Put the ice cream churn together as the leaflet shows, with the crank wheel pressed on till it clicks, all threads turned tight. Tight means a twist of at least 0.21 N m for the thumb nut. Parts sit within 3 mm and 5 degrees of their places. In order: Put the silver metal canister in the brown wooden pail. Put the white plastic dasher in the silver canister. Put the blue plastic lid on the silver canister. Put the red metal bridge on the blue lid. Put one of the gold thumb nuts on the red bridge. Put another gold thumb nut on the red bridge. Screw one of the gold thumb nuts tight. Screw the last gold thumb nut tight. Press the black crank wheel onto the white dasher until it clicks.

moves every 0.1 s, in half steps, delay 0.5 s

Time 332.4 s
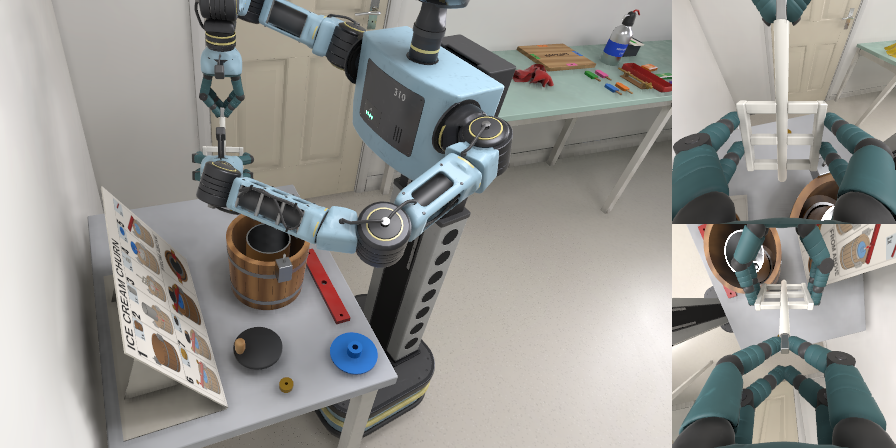C542 R462648495501600494401500489001t518493630i519510631m481505630r481496631e468615571 L465673477490544589599500511084t519548631i519448631m481448631r481548631e544650405

Lm500503500
hold
hold
hold
L504496495
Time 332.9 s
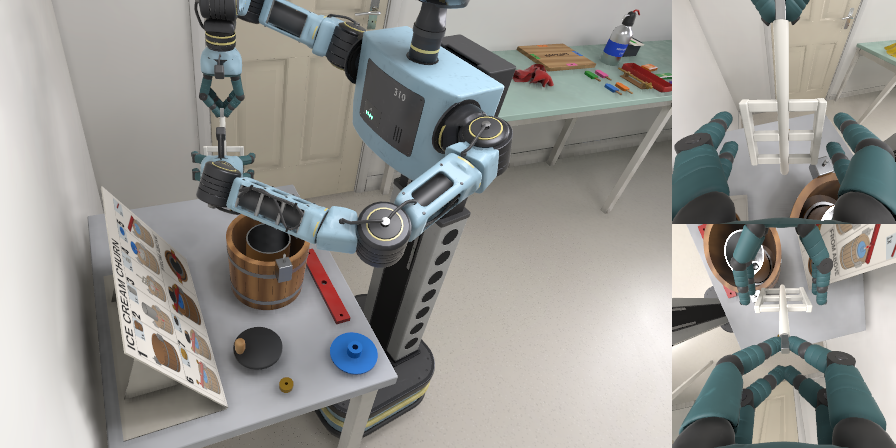C542 R462648495501600494401500489001t518493630i519510631m481505630r481496631e468615571 L465673477490544589599500511105t519560631i519438631m481439631r481558632e544650405

L505492487
R505498497500496500500 L508488470496496498500
R509498491500490503500 L513486449491492491500
R517498479500476507500t500528482i500458466 L518490429481486484500
R526498464498458511500 L525496414473478475500
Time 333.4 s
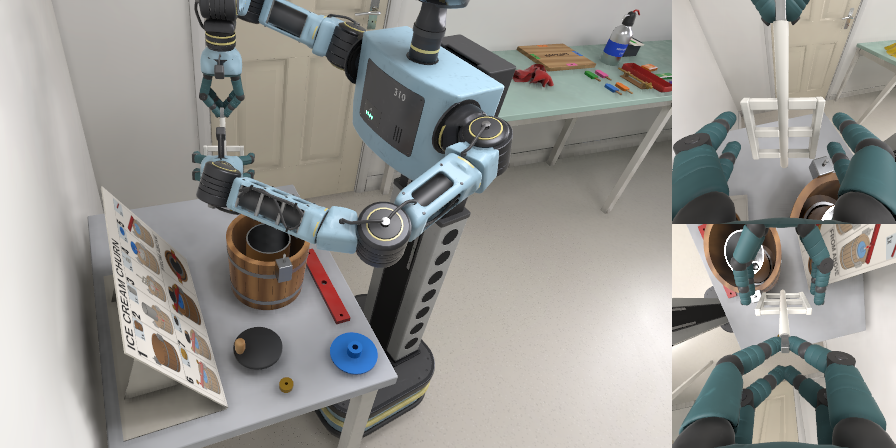C542 R462648495501600494401500489001t518493630i519510631m481505630r481496631e468615571 L465673477490544589599500511100t519558631i519442631m481442631r481558631e544650405

R536496450499438516500e491486460 L529506406464468469500
R545496439499422520500 L534516398456456465500
R549496431503412525500 L535522397452448463500e544430452
R553496426504408527500 L536524394449440465500e548430457
R553494426507406527500 L537526393449436470500
